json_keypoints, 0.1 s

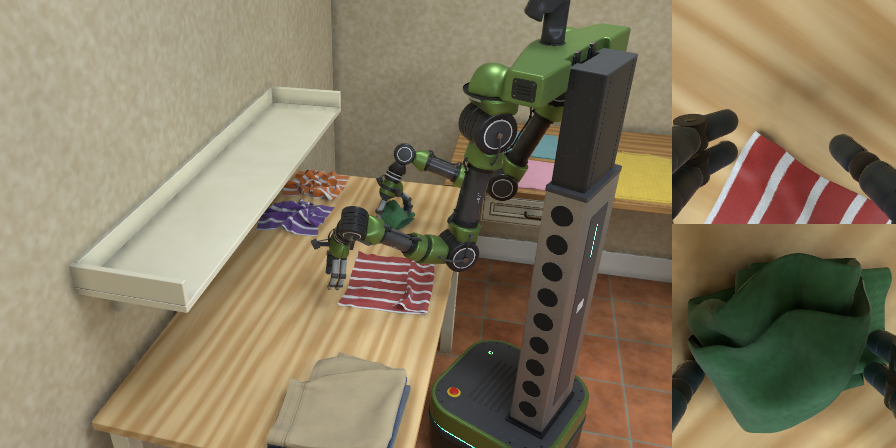R 503 42 28, -4 -14 -99, -26 -95 15, 107, tips 0 -63 146, 12 62 147, -12 61 147. L 373 529 86, 14 18 -97, 80 -61 0, 60, tips 0 39 145, 12 -38 146, -12 -38 146. Base. Camera -659 1669 1182, 57 -64 -51, -76 -65 -2
{"right": {"points": [507.6, 58.6, 146.6, 519.9, 102.3, 18.7, 486.5, -18.8, 37.1], "thumb": [0.0, -62.8, 146.1], "index": [11.5, 61.6, 146.9], "middle": [-11.5, 61.1, 146.9]}, "left": {"points": [356.3, 507.0, 203.1, 405.2, 504.4, 86.5, 341.6, 552.8, 86.1], "thumb": [0.0, 39.0, 145.3], "index": [11.5, -38.0, 146.2], "middle": [-11.5, -38.2, 146.1]}, "base": [0.0, 0.0, 0.000]}

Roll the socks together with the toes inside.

{"right": {"points": [508.2, 59.5, 147.4, 519.0, 98.7, 19.3, 487.3, -16.4, 38.5], "thumb": [0.0, -57.8, 147.1], "index": [11.5, 58.6, 147.9], "middle": [-11.5, 57.1, 147.9]}, "left": {"points": [356.4, 507.2, 202.9, 405.5, 504.5, 86.3, 341.5, 553.1, 85.9], "thumb": [0.0, 39.5, 145.3], "index": [11.5, -38.2, 146.2], "middle": [-11.5, -38.5, 146.1]}, "base": [0.1, -0.1, 0.000]}
